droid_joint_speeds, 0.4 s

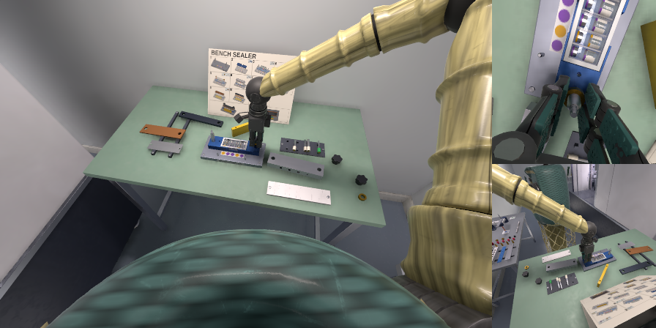R joints 117 25 44 109 -73 -52 -9, 689 -78 81, 0 0 -100, 97 -24 0, 23. Torso joints 715. Base. Head -3 54. Camera 123 -4 694, 59 -3 -81, -5 -100 0

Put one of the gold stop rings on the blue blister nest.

[-0.05, -0.03, -0.03, -0.02, -0.04, 0.05, 0.03, 0.83, 0.000, 0.000, 0.000, 0.000, 0.00, 0.00]
